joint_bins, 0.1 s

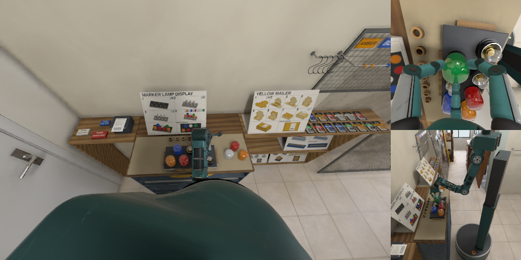R joints -26 9 111 -13 -81 -161, 449 151 86, 0 0 -100, -100 -8 0, 48, tips 0 -33 152, 28 16 152, -27 16 151. Torso joints 797. Base. Head 25 55. Camera 95 31 801, 51 24 -82, 43 -90 0

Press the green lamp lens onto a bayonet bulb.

128 127 126 128 131 129 58 128 128 128 128 128 128 128 128 128 128 128 128 128 128 128
